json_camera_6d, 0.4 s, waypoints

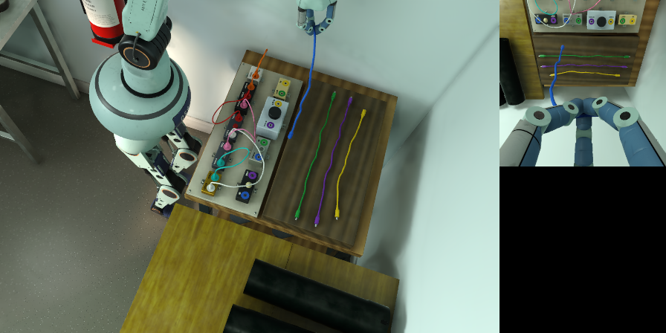R 146 -322 1048, 6 46 89, 74 -62 27, 0, tips 0 -5 147, 5 3 147, -6 5 148. Base. Camera 2196, 8 -42 -90
{"arm": {"position": [0.146, -0.322, 1.048], "rotation": [-0.669, -0.639, 0.379, 0.740, -0.617, 0.266], "gripper": 0.000, "thumb": [0.000, -0.005, 0.147], "index": [0.005, 0.003, 0.147], "middle": [-0.006, 0.005, 0.148]}, "base": [0.000, 0.000, 0.000]}

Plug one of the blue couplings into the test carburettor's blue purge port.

{"arm": {"position": [0.146, -0.322, 1.048], "rotation": [-0.669, -0.640, 0.378, 0.740, -0.617, 0.267], "gripper": 0.030, "thumb": [0.000, 0.017, 0.132], "index": [-0.022, -0.013, 0.124], "middle": [0.023, -0.013, 0.123]}, "base": [0.006, 0.005, 0.000]}
